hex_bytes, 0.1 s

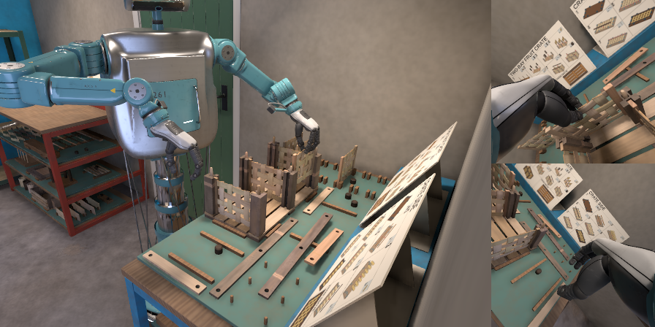R -155 376 748, 0 100 1, 92 0 -40, 50, tips 15 14 125, 21 79 126, 4 79 126. L 221 430 1044, 3 100 -5, -84 6 54, 1, tips 15 -37 124, 24 -52 126, 7 -54 125. Base. Camera 655, 1 43 91, 100 -2 0

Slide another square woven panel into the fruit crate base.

8008008008008008007B58008008008008008008008008007F980E8A9800800800FFF800800800800800800800800800800800800
